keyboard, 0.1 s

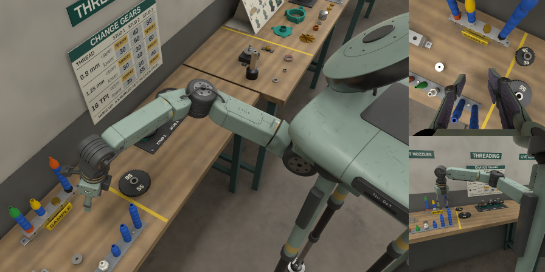R -340 878 510, -30 95 3, 11 0 99, 47. Base. Camera 1015, 0 76 65, 100 0 0

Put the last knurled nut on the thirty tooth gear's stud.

> a6 f3 s21 q4 j1
